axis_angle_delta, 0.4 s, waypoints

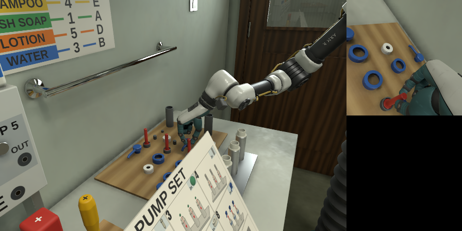R 435 -490 79, 0 0 -100, 80 -60 0, 0, tips 15 36 124, 16 59 125, 7 43 71, -10 40 63, -21 39 57. Base. Camera 891 59 515, -53 -73 -43, -81 59 -3

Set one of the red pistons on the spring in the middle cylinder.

position: -0.2 0.7 4.9; rotation: 0.45 0.89 0.03 0.5; thumb: 0.1 0.8 -0.3; index: 0.2 -0.8 -0.3; middle: 0.0 0.0 -0.5; ring: 0.0 0.1 -0.5; little: 0.0 0.1 -0.3
base: 0.0 0.0 0.0
